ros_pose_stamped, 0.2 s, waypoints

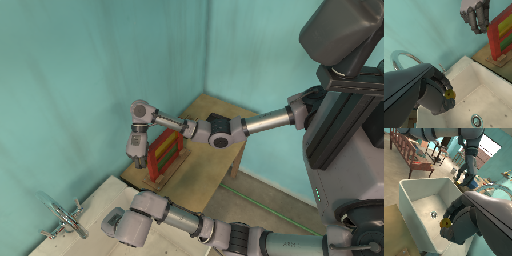R 642 -125 1091, 0 0 -100, -1 100 0, 19, tips 15 30 124, 22 64 125, 5 63 125, -12 43 55, -28 40 51. L 633 137 1083, 0 0 -100, -87 50 0, 19, tips 15 -32 124, 22 -67 125, 5 -66 125, -12 -43 56, -28 -40 51. Base. Camera 392 379 1828, 8 -70 -71, -99 -12 1
right_pose: {position: {x: 0.6424, y: -0.1246, z: 1.0909}, orientation: {x: 0.005, y: -1.000, z: -0.002, w: 0.001}}
right_gripper: {position: 0.0190}
right_thumb: {thumb_x: 0.0150, thumb_y: 0.0296, thumb_z: 0.1240}
right_index: {index_x: 0.0220, index_y: 0.0643, index_z: 0.1253}
right_middle: {middle_x: 0.0050, middle_y: 0.0630, middle_z: 0.1252}
right_ring: {ring_x: -0.0118, ring_y: 0.0426, ring_z: 0.0555}
right_little: {little_x: -0.0277, little_y: 0.0401, little_z: 0.0510}
left_pose: {position: {x: 0.6325, y: 0.1365, z: 1.0834}, orientation: {x: -0.502, y: 0.865, z: 0.001, w: 0.000}}
left_gripper: {position: 0.0191}
left_thumb: {thumb_x: 0.0148, thumb_y: -0.0324, thumb_z: 0.1240}
left_index: {index_x: 0.0222, index_y: -0.0668, index_z: 0.1254}
left_middle: {middle_x: 0.0050, middle_y: -0.0662, middle_z: 0.1253}
left_ring: {ring_x: -0.0118, ring_y: -0.0427, ring_z: 0.0557}
left_little: {little_x: -0.0278, little_y: -0.0403, little_z: 0.0510}
base: {forward: 0.0000, left: 0.0000, turn_left: 0.000}

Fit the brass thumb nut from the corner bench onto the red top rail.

right_pose: {position: {x: 0.6424, y: -0.1248, z: 1.0909}, orientation: {x: 0.005, y: -1.000, z: -0.002, w: 0.000}}
right_gripper: {position: 0.0040}
right_thumb: {thumb_x: 0.0180, thumb_y: 0.0537, thumb_z: 0.1150}
right_index: {index_x: 0.0210, index_y: 0.0504, index_z: 0.1205}
right_middle: {middle_x: 0.0050, middle_y: 0.0510, middle_z: 0.1202}
right_ring: {ring_x: -0.0116, ring_y: 0.0427, ring_z: 0.0554}
right_little: {little_x: -0.0275, little_y: 0.0401, little_z: 0.0509}
left_pose: {position: {x: 0.6327, y: 0.1366, z: 1.0837}, orientation: {x: -0.502, y: 0.865, z: 0.001, w: 0.001}}
left_gripper: {position: 0.0040}
left_thumb: {thumb_x: 0.0178, thumb_y: -0.0555, thumb_z: 0.1150}
left_index: {index_x: 0.0222, index_y: -0.0539, index_z: 0.1215}
left_middle: {middle_x: 0.0040, middle_y: -0.0551, middle_z: 0.1212}
left_ring: {ring_x: -0.0116, ring_y: -0.0425, ring_z: 0.0561}
left_little: {little_x: -0.0276, little_y: -0.0403, little_z: 0.0509}
base: {forward: 0.0010, left: -0.0010, turn_left: -0.009}
